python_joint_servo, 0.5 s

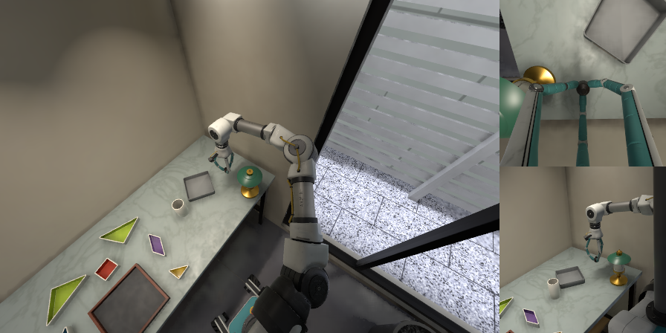R joints -49 132 38 69 -60 76 -150, 638 -401 113, -1 0 -100, 92 -39 -1, 21, tips 0 -16 199, 15 9 199, -16 9 199. Torso joints 260. Base. Camera 132 -62 974, 41 -42 -81, -72 -70 0
arm.servo_j([-0.863, 2.297, 0.667, 1.204, -1.048, 1.335, -2.617])
arm.gripper.move(0.021)
arm.move_thumb(0.000, -0.016, 0.199)
arm.move_index(0.015, 0.009, 0.199)
arm.move_middle(-0.016, 0.009, 0.199)
torso.move(0.260)
base.move(0.000, 0.000, 0.000)

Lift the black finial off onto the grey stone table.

arm.servo_j([-1.035, 2.317, 0.662, 1.180, -1.049, 1.165, -2.620])
arm.gripper.move(0.006)
arm.move_thumb(0.000, -0.007, 0.196)
arm.move_index(0.001, 0.003, 0.194)
arm.move_middle(0.000, 0.001, 0.193)
